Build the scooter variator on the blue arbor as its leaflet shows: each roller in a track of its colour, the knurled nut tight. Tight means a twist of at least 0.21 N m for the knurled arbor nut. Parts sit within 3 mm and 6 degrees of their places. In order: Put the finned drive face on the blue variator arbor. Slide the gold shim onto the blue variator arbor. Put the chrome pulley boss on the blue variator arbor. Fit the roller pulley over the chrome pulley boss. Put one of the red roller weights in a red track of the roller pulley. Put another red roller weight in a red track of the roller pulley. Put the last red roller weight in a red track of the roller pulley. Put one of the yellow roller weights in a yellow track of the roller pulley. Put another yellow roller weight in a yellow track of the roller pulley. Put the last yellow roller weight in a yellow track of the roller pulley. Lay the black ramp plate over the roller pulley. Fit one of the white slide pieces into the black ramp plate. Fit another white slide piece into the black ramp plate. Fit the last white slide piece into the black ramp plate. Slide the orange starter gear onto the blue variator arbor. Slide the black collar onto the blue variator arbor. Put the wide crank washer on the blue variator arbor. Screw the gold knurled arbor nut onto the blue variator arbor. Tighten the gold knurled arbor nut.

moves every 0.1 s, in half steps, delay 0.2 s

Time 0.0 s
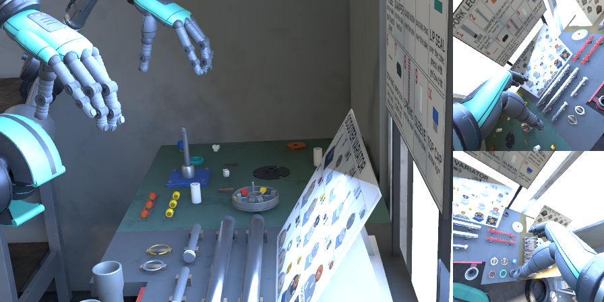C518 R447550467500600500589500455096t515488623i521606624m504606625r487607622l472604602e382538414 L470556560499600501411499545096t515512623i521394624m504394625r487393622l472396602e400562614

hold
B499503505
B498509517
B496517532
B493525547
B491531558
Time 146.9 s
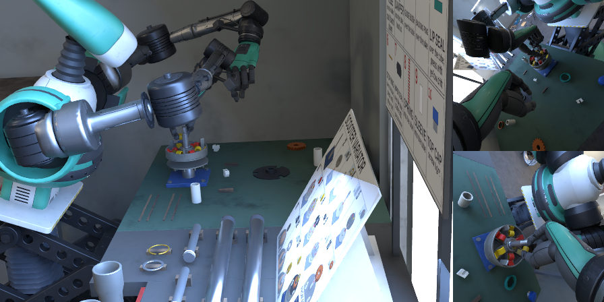C518 R461621669487596526410500456002t517535624i516557625m507545562r489543556l478542551e467579592 L499607700500600500541500591007t515469624i516437625m506457574r490459566l479461560e442578758

R500520500
R500518500
R498514499
hold
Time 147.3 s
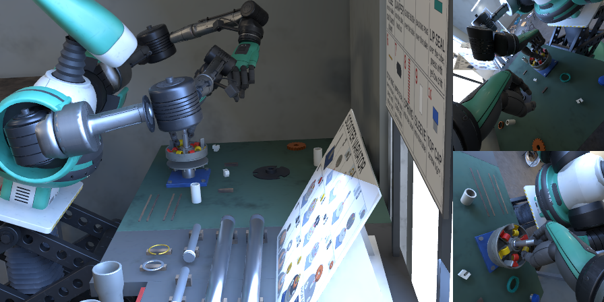C518 R461625669487596526411500454002t516534624i516557625m507545562r489543556l478542551e467581592 L499607700500600500541500591007t515469624i516437625m506457574r490459566l479461560e442578758

hold
R500500500
hold
hold
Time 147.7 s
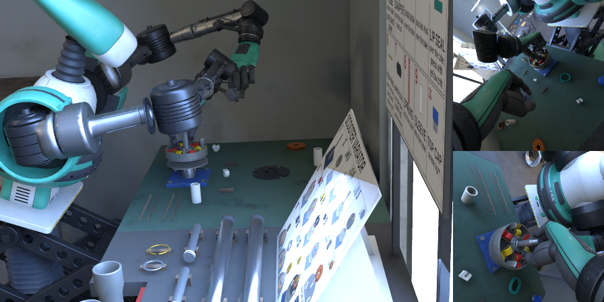C518 R461627668487596526411500454002t516534624i516557625m507545562r489543556l478542551e467582592 L499607700500600500541500591007t515469624i516437625m506457574r490459566l479461560e442578758

Lt500505501i499494502
Lt499518503i498480503
Lt499532501i499469501
Lt500535497i500466496
Lt501526496
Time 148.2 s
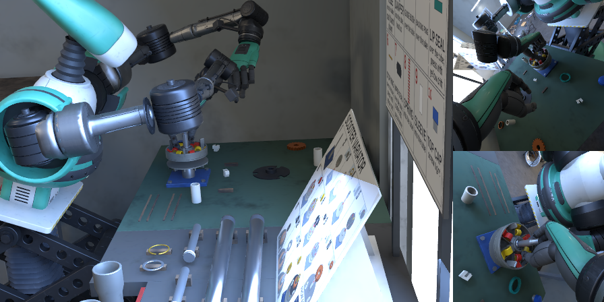C518 R461627668487596526411500454002t516534624i516557625m507545562r489543556l478542551e467582592 L499607700500600500541500591018t515476626i515429628m506457574r490459566l479461560e442578758

Li501490497
hold
hold
hold
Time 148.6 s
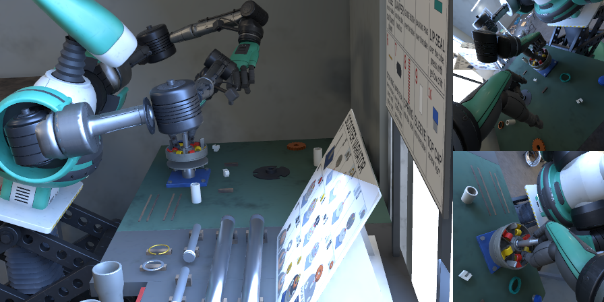C518 R461627668487596526411500454002t516534624i516557625m507545562r489543556l478542551e467582592 L499607700500600500541500591069t515511623i515398625m506457574r490459566l479461560e442578758

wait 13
Rt501507498i500493498 L513512482500492503500t500491502i500504501
Rt500502500i500498500 L528526461501486506500t500486502i500510501
Rt500499500i500501500 L546542439502478511500t500485499i500510500
Rt500499500i500501500 L558552423502470514500t500489495i500507498e554494455
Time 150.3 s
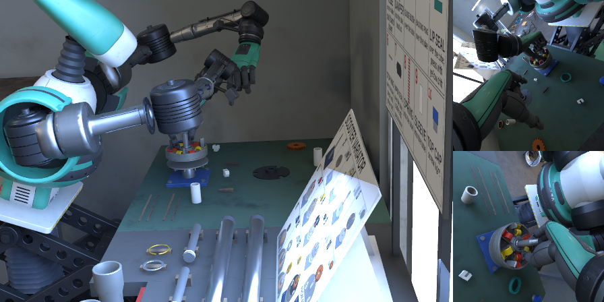C518 R461627668487596526411500454002t516534624i516557625m507545562r489543556l478542551e467582592 L500608699499600500539500592067t515510623i515400625m506457574r490459566l479461560e443578758

Rt500498500i500502500 L566560412502466514500t500491489i500507490e560494444
R500496500t500498500i500502500 L569562407503466512500t500489484i500511482
R500480500t500497500i500503500e497484500 L563560415503470512500t501490487i501510484
R499458502t500499500i500503500m500500501r500499501l500500501e494472501 L551550429502474511500t500493493i501509492
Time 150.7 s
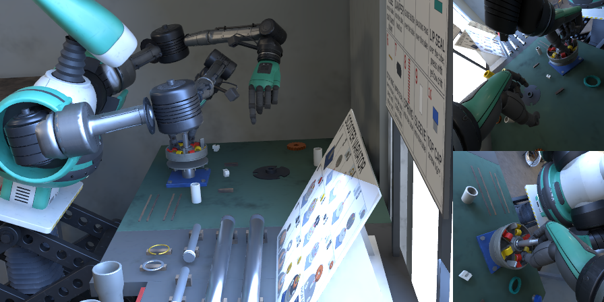C518 R461627668487596526411500454005t516532624i516559626m507545562r489543556l478542551e467582592 L511619683489599501520501598042t516492619i515413623m506457574r490459566l479461560e454578748

R493434507500506500500m500499505r500498504l501498503e494468505 L535532451501480506500i501504499
R489418509498516499500m500497506r500499503l501497504e493466500 L520518472500488503500i500501500
R492414497496538499500m499500505r500499506l500499504e491460474 L509508487500494500500t500494499i500504499m500500499r500500499l500500499
R499422477493560500500i499500500m499500503l500500503e489456440 Lt500498500i500501500m500500501r500501500l500499500
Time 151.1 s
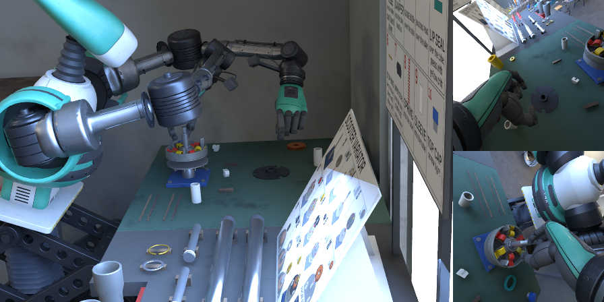C518 R461619669487596526410500456008t515530624i516563626m507545564r490542557l478541552e467578592 L522630668479598500501500600026t516482607i516426608m506457574r490459566l479461560e465580735

R506438457492570501500m500500502r500500504l500500503e485460418 Lt500498499i500503499m500499500l500499500
R510454445490572503500m500500502 Lt501501500i500499500m500500501r500500501l500500501
R512472435491572506500m500500502r500500502l501500502e481506396
R515490427493572507500m500500502e483534394
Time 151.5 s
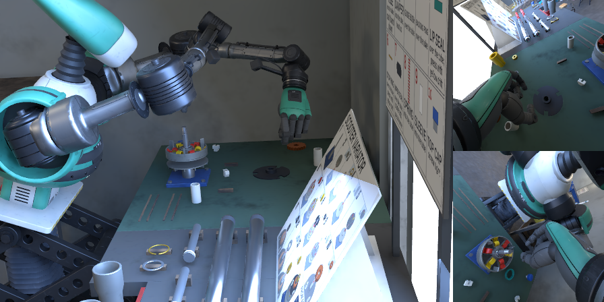C518 R461602665498597524400500493008t515530624i515563626m506543569r490541563l478540557e464569581 L523631666479598500498500600022t516479606i517428607m506456574r490460566l479460559e466581734

R517498421493572507500m500500502l501500501
R518500420493570507500m500500502r500499501
R517498421493570507500m500500502l500499501
R514498422491572509500e432496407
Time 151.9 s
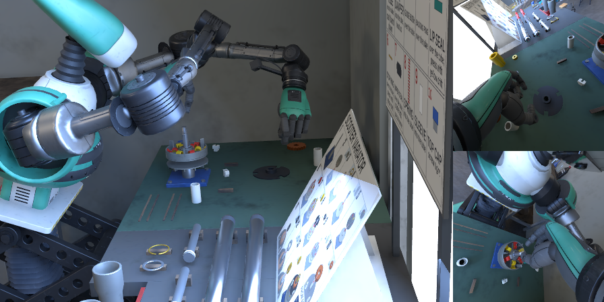C518 R464599649505598517412497547008t515530624i515563626m506543572r490541565l479540559e459572558 L523631666479598500498500600022t517479606i517427607m506457575r490460566l479461560e466581734

R516498420491572509500e426496418
R517500421493570507500m500501501e424498428
R518508424494570508500e422506434
R517514431494570508500e428510446
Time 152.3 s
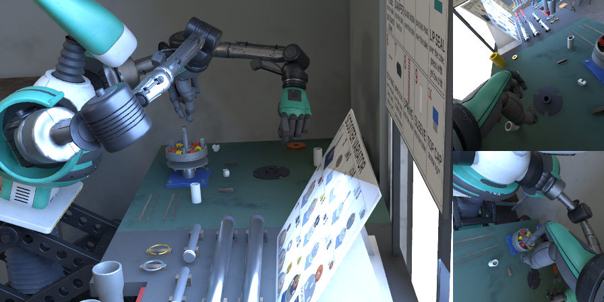C518 R468599631506600507449497586008t515530624i515563626m507543573r490540566l478539560e444572537 L523631666479598500498500600022t517479606i517427607m506457575r490460566l479461560e466580734

R514524443495562506500e440516460
R509528457498550506500e451516469
R505526472498534506500e468516479
R506516485499522502500e479508488
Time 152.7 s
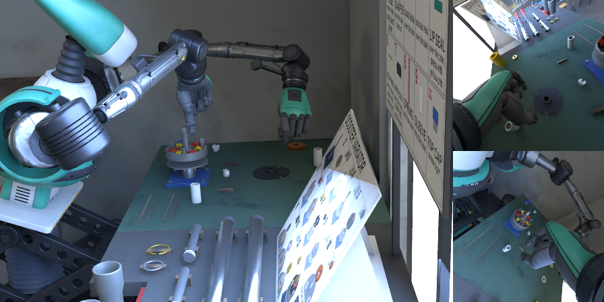C518 R472602616503600501498499600008t515530624i515563626m507544574r490540566l478539560e429574525 L523631666479598500498500600022t517479606i517427607m506457575r490460566l479461560e466580734

R502508494e489502495
R498502499500502500500
hold
hold
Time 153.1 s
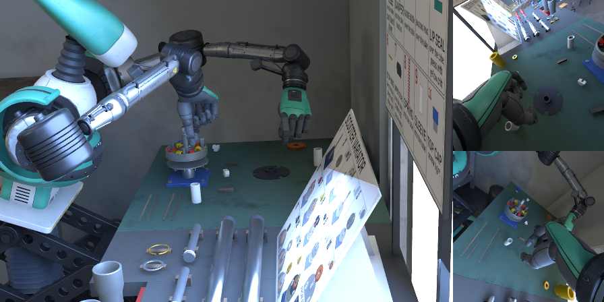C518 R473606612500600501517499599008t515530624i515563626m507544574r490540566l478539560e423576522 L523631666479598500498500600022t517479606i517427607m506457575r490460566l479461560e466580734

hold
hold
hold
L490516500
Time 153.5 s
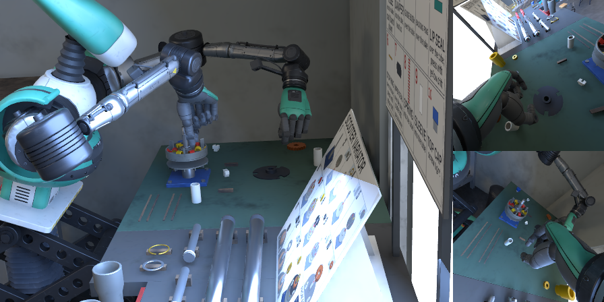C518 R473607612500600501517499599008t515530624i515563626m507544574r490540566l478539560e423576522 L523631666479598500498500600022t517479606i517427607m506457575r490460566l479461560e466580734

L483538500
L477556498
L472562497
L472560497498500499500
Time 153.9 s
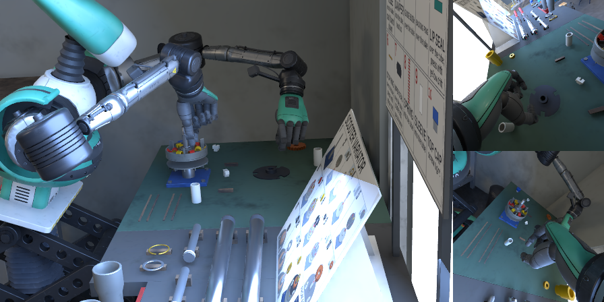C518 R473607612500600501516499599008t515530624i515563626m507544574r490540566l478539560e423576522 L521636666479598500498500600022t517479606i517427607m506457575r490460566l479461560e465582736

L478552499e492514514
L488540499
R500498500 L496524499
L498510499
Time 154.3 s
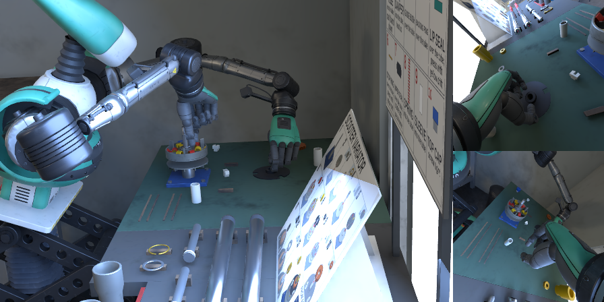C518 R473607612500600501516499599008t515530624i515563626m507544574r490540566l478539560e423576522 L516649666479598499498500600022t517479606i517427607m506457575r490460566l479461560e463587739

Lt499500500
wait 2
Lt500495500i500505500
L500502500
hold
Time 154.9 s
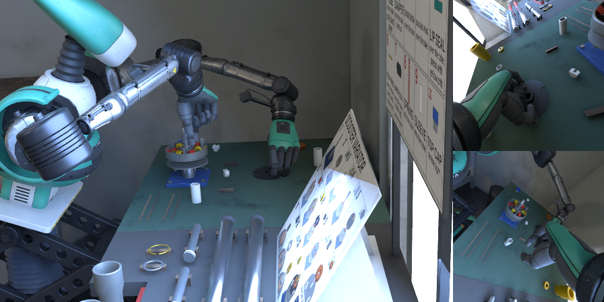C518 R473607612500600501516499599008t515530624i515563626m507544574r490540566l478539560e423576522 L515651666480598499498500600023t517480606i517427607m506457575r490460566l479461560e463588739

Li500504501
Lt500498501i500504501
Li500505501
L499502502i500500499
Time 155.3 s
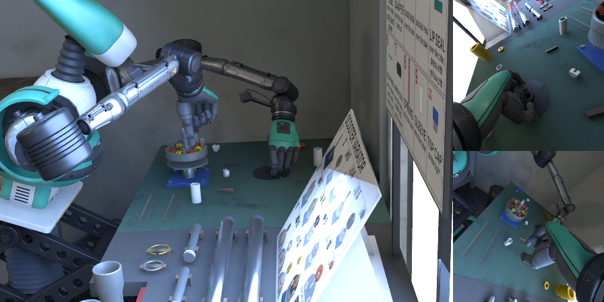C518 R473607612500600501516499599008t515530624i515563626m507544574r490540566l478539560e423576522 L516651665480598499498500600015t517475606i517432607m506457575r490460566l479461560e463588739

Lt500498499i500503498m500500499r500500499l500500499
Lt500494498i501506497m500500497r500500497l501500497
Lt501492497i502510496
Lm500500497r500500497l501500497
Lt501492497i502510496m500500497r500500497l501500497
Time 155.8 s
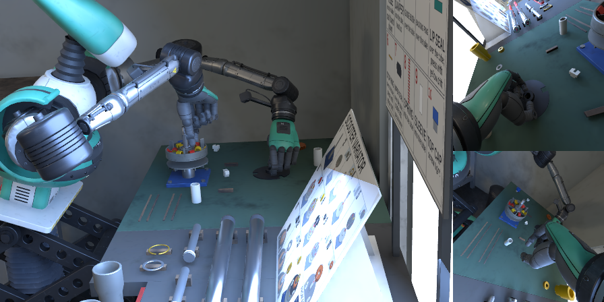C518 R473607612500600501516499599008t515530624i515563626m507544574r490540566l478539560e423576522 L515651665480598499498500600012t517473606i517434607m506457572r490460564l479461558e463588739

Lt501492498m500500497r500500497
Lm500500497r500500497l500500498
hold
L500498500m500500497r500500497l500500498
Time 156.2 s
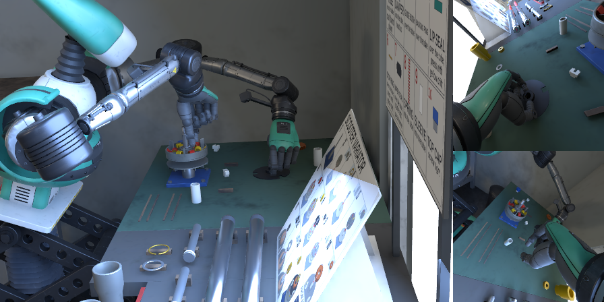C518 R473607612500600501516499599008t515530624i515563626m507544574r490540566l478539560e423576522 L516651666480598499498500600012t517472606i518434608m506457569r491460561l480461555e463588739

L499486502
L497470500t500494498i501509497m500500497r499499498l500499498
L486452500500504500500t500495498i501508497
L472440497500510500500t500498499i500505498m500499498
L455432497500516500500t500497498i501506497r500499499l500499499e484470516
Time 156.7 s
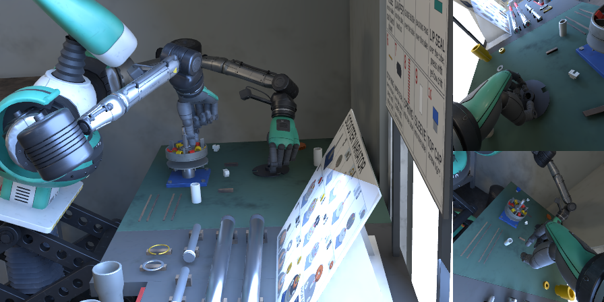C518 R473607612500600501516499599008t515530624i515563626m507544574r490540566l478539560e423576522 L515648666479598499498500600012t517472607i518435608m506457565r490460558l479460552e463587740

L442428498500520500500t500495498i501507497m500499499e484470516
L436426496500524500500t500494497i501508496r500498499l500499499e482470514
L436424496500524500500i501509496
L436426496500524503500t500492496i502510495
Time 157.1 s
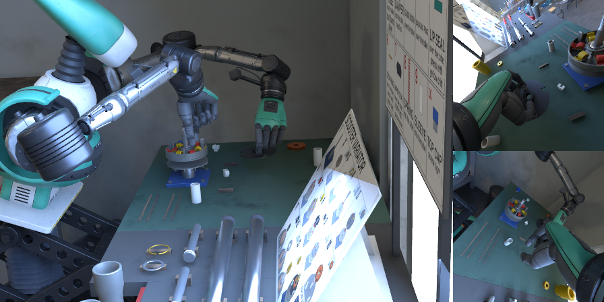C518 R473607612500600501516499599008t515530624i515563626m507544574r490540566l478539560e424576522 L506634665480598502509500600012t517473607i517435608m506455563r490459557l478459551e459581743

L434428497500524503500
L426430496502526501500
Re500502500 L417436495500526500500e483476510
L407456495499526502500e482482512
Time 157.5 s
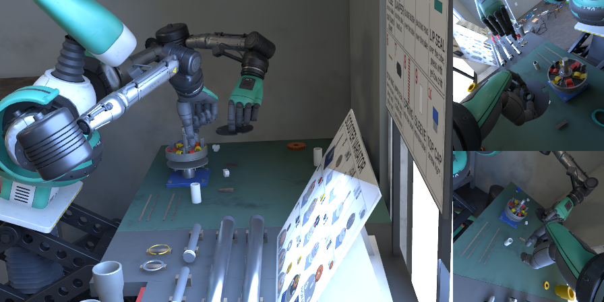C518 R473607612500600501516499599008t515530624i515563626m507544574r490540566l478539560e423576522 L493618665481598505527500596012t517472606i517435608m506455563r490457556l478458551e456576746

L405478496500526503500e482492514
L416492497500522503500e486498512
L434500497500516503500e490502510
L458508497499510502500e494500505
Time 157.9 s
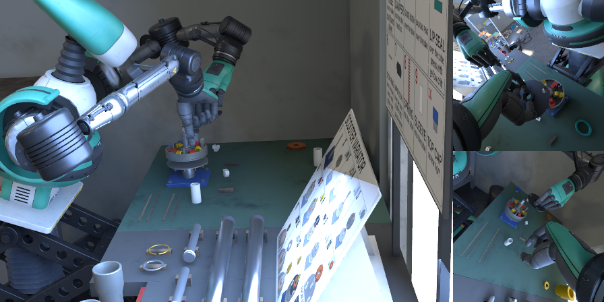C518 R473606612500600501516499599008t515530624i515563626m507544574r490540566l478539560e423576522 L474609664483598509545500589012t517472606i518435608m506455563r490457556l478458551e452573749

L481512499e498504503
L496508499
L498504499
hold
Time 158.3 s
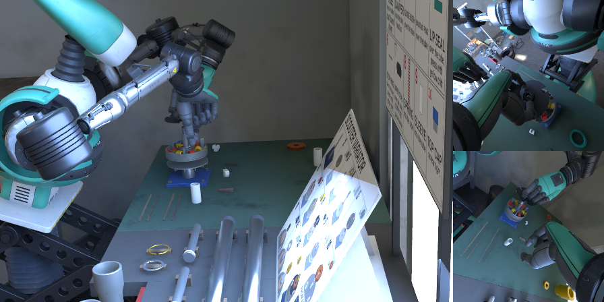C518 R473606612500600501516499599008t515530624i515563626m507544574r490540566l478539560e423576522 L464610664483598510552500585012t517472606i518435608m506455563r490457556l478458551e450573751

hold
hold
L500508500502502501500
L500518497505504503500
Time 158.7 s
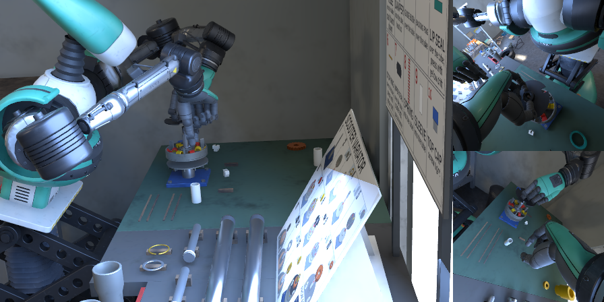C518 R473607612500600501516499599008t515530624i515563626m507544574r490540566l478539560e423576522 L464611663483598510552500585012t517472606i518435608m506455563r490457556l478458551e450574751

L500520497
L501518498502500501500
L500514500
L500510500
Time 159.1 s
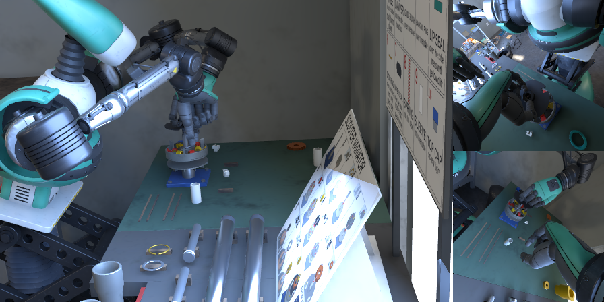C518 R473607612500600501516499599008t515530624i515563626m507544574r490540566l478539560e423576522 L464615663481597513554500584012t517472606i518435608m506455563r490457556l478458551e452574750

hold
L498500499
hold
hold
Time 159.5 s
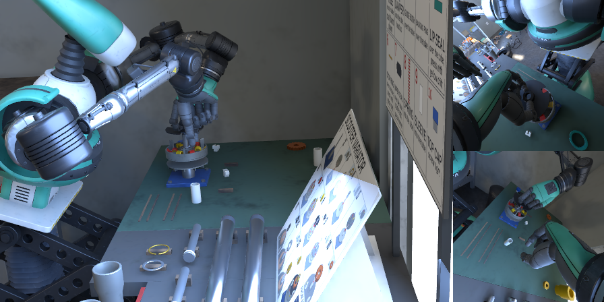C518 R473607612500600501516499599008t515530624i515563626m507544574r490540566l478539560e423576522 L464617663481597513554500584012t517472606i518435608m506455563r490457556l478458551e452575750

L500508500
L500520500
L500526500
L500524500e501500498
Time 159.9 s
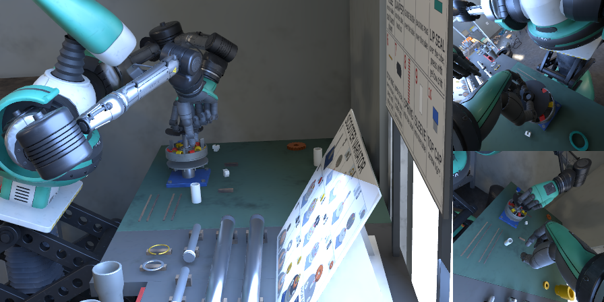C518 R473607612500600501516499599008t515530624i515563626m507544574r490540566l478539560e423576522 L464618663481597513554500584012t517472606i518435608m506455563r490457556l478458551e452576750

L500520500
L500514500
L500508500
hold
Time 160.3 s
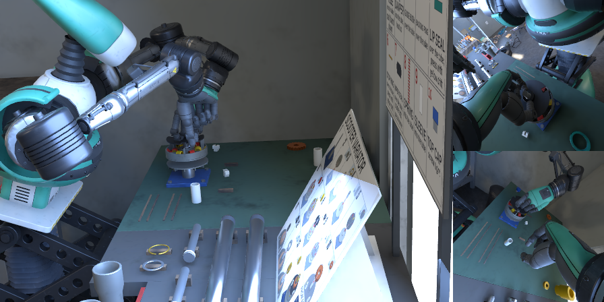C518 R473607612500600501516499599008t515530624i515563626m507544574r490540566l478539560e423576522 L464623663481597512554500584012t517472606i518435608m506455563r490457556l478458551e452577750

hold
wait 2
L500504500
L500512500498498499500
L500514500
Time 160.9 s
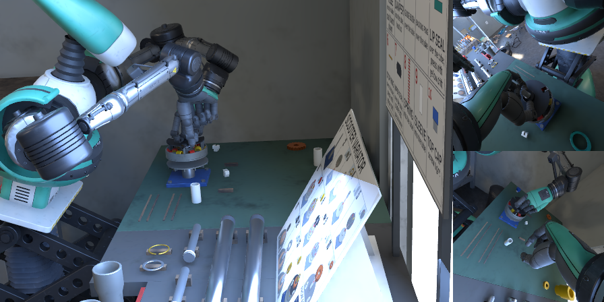C518 R473607612500600501516499599008t515530624i515563626m507544574r490540566l478539560e423576522 L464624663481597512554500584012t517472606i518435608m506455563r490457556l478458551e452577750

L500512500498500499500
L500510500
L500506500
L500502500
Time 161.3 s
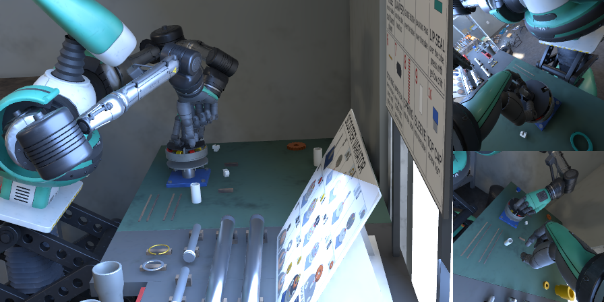C518 R473607612500600501516499599008t515530624i515563626m507544574r490540566l478539560e423576522 L464627663482598511553500585012t517472606i518435608m506455563r490457556l478458551e452579751

hold
hold
R521500495500498500500 L500500500t500496498i501505498
R544500487498496499500 Lt499500500i500501500
R568500480497494500500 Lt500501500i500499500
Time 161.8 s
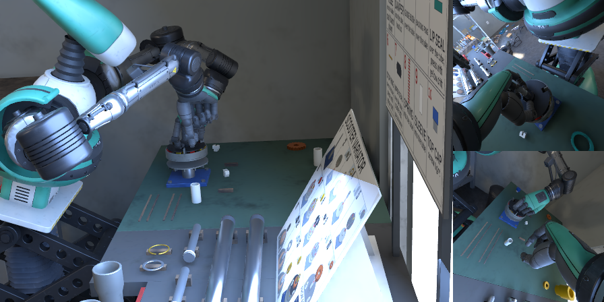C518 R473607612500600501516499599008t515530624i515563626m507544574r490540566l478539560e423576522 L464628663482598511553500585012t517472606i518435608m506455563r490457556l478458551e452579751

R586498476499492502500 Lt500502500i500498500
R586498476500492500500 Lt500503500i500498500
R575500478500492497500e538496522 L500496500t500503500i500497500
R553498484e528492520 L502476497t499505500i499496500
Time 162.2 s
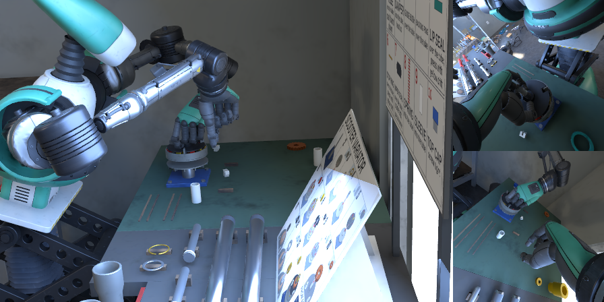C518 R487606608499600500512500599008t515530624i515563626m507544574r490540566l478539560e431576526 L464628663482598511553500585014t517474607i518433608m506455563r490457556l478458551e452579751

R533498492498498499500e518494513 L509452494500498500500t500497500i500501500m500501512r500502510l501503509
R515498496 L514428491500490497500t500495499i500505498m500501511r500502509l501502508
L516416492498478496500t500498500i500502500r500501508l500501507e488470499
R498498499 L512426497497458493500t500499499i500502499r500500502l500500502e466472520
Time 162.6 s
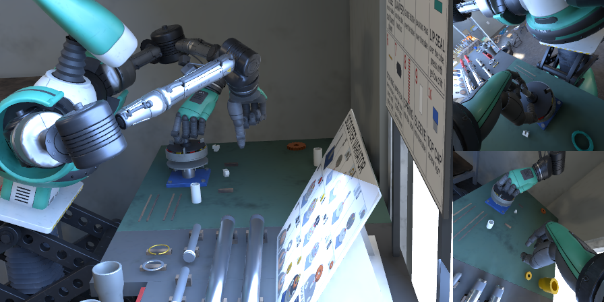C518 R499607605500600499508501600008t515530624i515563626m507544574r490540566l478539560e437575530 L465623662482598511553500585019t517477607i517430608m506456566r490458559l479460553e452577750

R497498500 L509444501497440490500t500493497i501507497m500500498r500500499l500500499e449484537
L510454503495432489500t500501500i500501500m500500501r500501500l501500500e444494541
L518456503497430488500t501496499i501504499m500500499r500500499l500500499e448494534
L532462501499430487500t500502502i499496502m500500502r500500501l500500501e460488521
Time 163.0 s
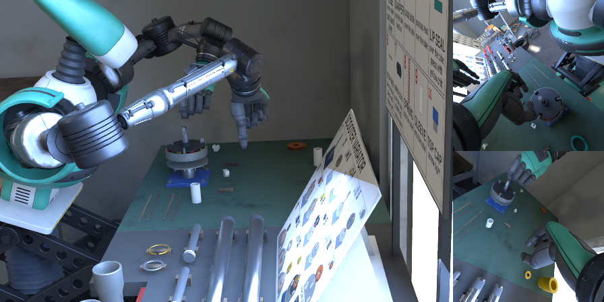C518 R500607604500600499508501600008t515530624i515563626m507544574r490540566l478539560e437575530 L468608661485599505525499597011t517472605i518435606m506456573r490460565l479461559e446572754

L546464501501430488500e474482509
L555476502503430490500e492490501
L556486504504430488500e507496493
L553494498507430487500t500501500e516486484
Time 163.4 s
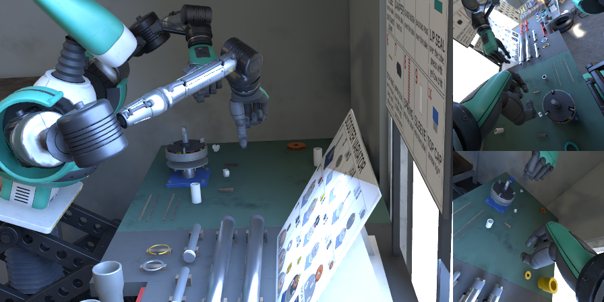C518 R500607605500600499508501600008t515530624i515563626m507544574r490540566l478539560e437575530 L475599661493600498473500596011t517471606i517434607m506457574r490460566l479461559e437570759

L546500491508430489500e524472473
L528510481509430491500e536468460
L511522474510430493500
L497534470512430494500e550454430
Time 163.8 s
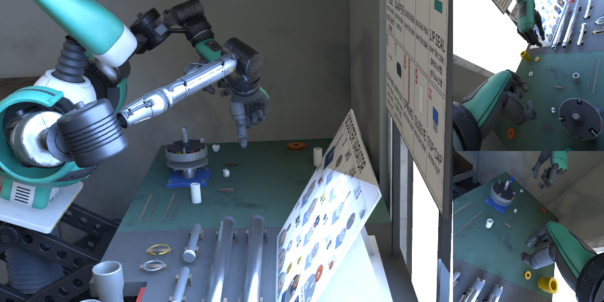C518 R500607605500600499508501600008t515530624i515563626m507544574r490540566l478539560e437575530 L487597661501600501428500569012t517473606i517433608m506457574r490460566l479461560e440567756

L489538470513428495500e555454416
L485542480514428498500
L486544492514430498500
L486542512513430499500e525468427
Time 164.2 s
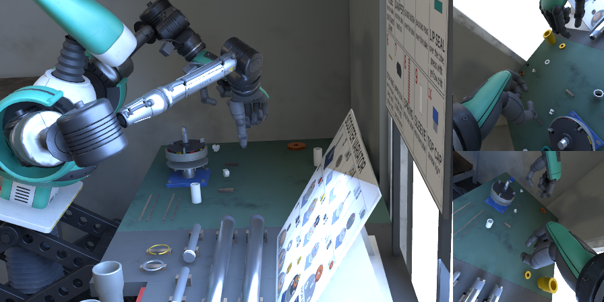C518 R500606605500600499508501600008t515530624i515563626m507544574r490540566l478539560e437575530 L488603656502599510403499523013t517473606i517433608m506457574r490460566l479461560e450557742

L483542530513430502500e513472441
L486540534511430505500e516486447
L490540527510430507500e522498449
L493542520510430510500e525504449
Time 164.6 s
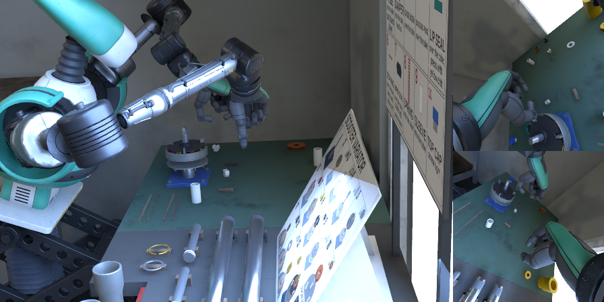C518 R500607604500600499508501600008t515530624i515563626m507544574r490540566l478539560e437575530 L484613658494598519404500470013t517473606i517433608m506457574r490460566l479461560e456551726

L494542515510430510500e517496446
L495540514509430509500e515500452
L496540512507430510500e513504458
L500542510505430511500e513508465
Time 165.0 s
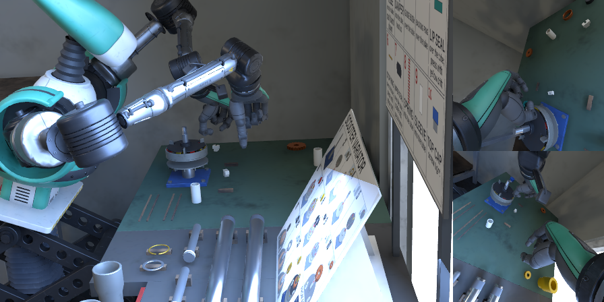C518 R500607605500600499508501600008t515530624i515563626m507544574r490540566l478539560e437575530 L482622663478596518433498426013t517473606i517433608m506457574r490460566l479461560e460550715

L504538508503432510500e516518477
L503532507502442511500
L501528506500452510500
L502520501501466506500
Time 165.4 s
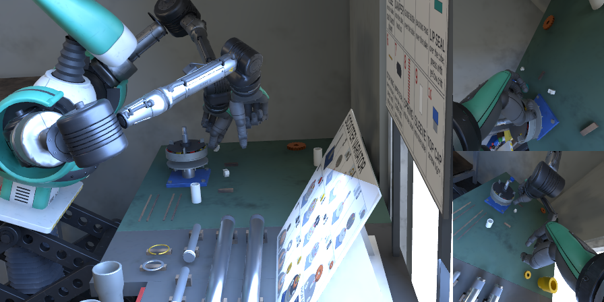C518 R500607604500600499508501600008t515530624i515563626m507544574r490540566l478539560e437575530 L481631665464593507480499402013t517473606i517433608m506457574r490460566l479461560e463552708

L502512501500480503500
L500504500499492502500
hold
L499500502500500500500
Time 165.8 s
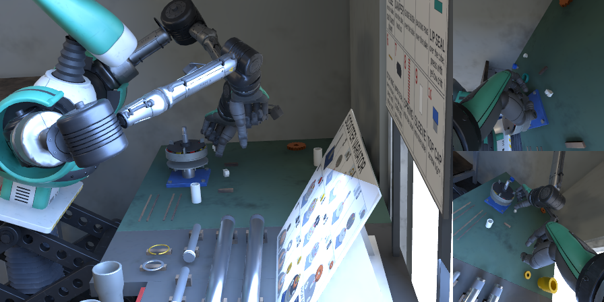C518 R500607605500600499508501600008t515530624i515563626m507544574r490540566l478539560e437575530 L482635665458591497507500400013t517473606i517433608m506457574r490460566l479461560e466557708

hold
hold
hold
L506518502
L512538504
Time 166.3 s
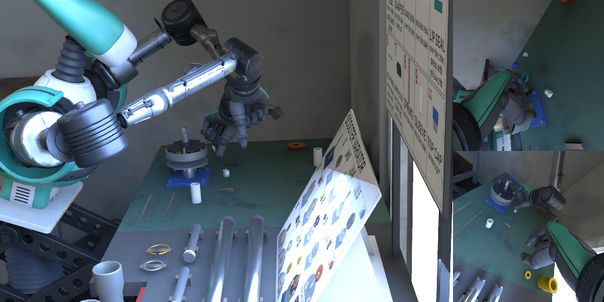C518 R500607605500600499508501600008t515530624i515563626m507544574r490540566l478539560e437575530 L481636665458591496508500400013t517473606i517433608m506457574r490460566l479461560e466557708

L515552503
L515552503500498500500
L510540503e510518490
L504524501e502504494
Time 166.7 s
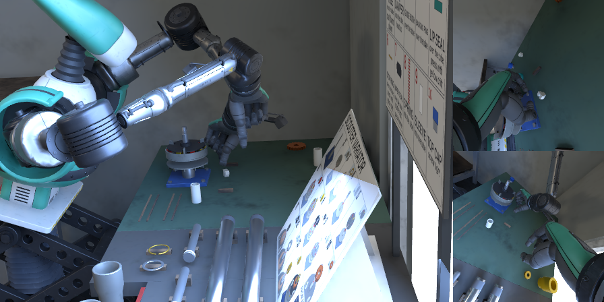C518 R500607605500600499508501600008t515530624i515563626m507544574r490540566l478539560e437575530 L484643666458591497508500400013t517473606i517433608m506457574r490460566l479461560e469561707

L499510502e502504497
Le502504501
hold
hold
